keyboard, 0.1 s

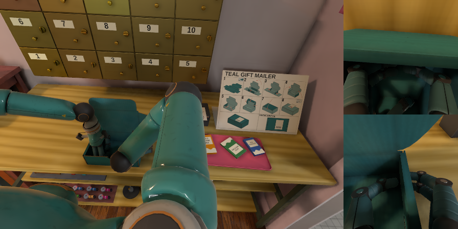R -115 636 508, 13 61 79, 99 -6 -11, 11, tips 0 -13 128, 12 15 132, -12 15 131. L -264 651 468, 17 99 -3, 2 3 100, 9, tips 0 13 127, 12 -13 127, -12 -13 130. Base. Camera 651, 3 66 75, 100 -4 0

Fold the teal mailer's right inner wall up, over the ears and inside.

R> r2 k1 z24 thumb 0 -13 7 index 0 13 6 middle 0 13 7 L> z2
